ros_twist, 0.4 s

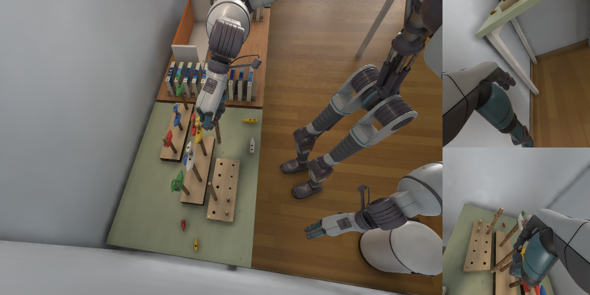R 574 -10 1023, 5 5 -100, 75 66 7, 2, tips 24 40 133, 27 70 135, 9 55 79. L 250 383 652, 0 0 -100, -100 0 0, 119, tips 21 14 152, 30 -130 154, 6 -130 154. Base. Camera 622 402 1627, -6 -46 -89, -96 28 -8

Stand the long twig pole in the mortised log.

right_twist: {linear: {x: 0.002, y: -0.261, z: 0.195}, angular: {x: -0.03, y: 0.00, z: 0.27}}
right_gripper: {position: 0.000}
right_thumb: {thumb_x: 0.000, thumb_y: 0.000, thumb_z: 0.000}
right_index: {index_x: 0.000, index_y: 0.000, index_z: 0.000}
right_middle: {middle_x: 0.000, middle_y: 0.000, middle_z: 0.000}
left_twist: {linear: {x: 0.000, y: 0.000, z: 0.000}, angular: {x: 0.00, y: 0.00, z: 0.00}}
left_gripper: {position: 0.119}
left_thumb: {thumb_x: 0.000, thumb_y: 0.000, thumb_z: 0.000}
left_index: {index_x: 0.000, index_y: 0.000, index_z: 0.000}
left_middle: {middle_x: 0.000, middle_y: 0.000, middle_z: 0.000}
cmd_vel: {linear: {x: 0.000, y: 0.000}, angular: {z: 0.000}}
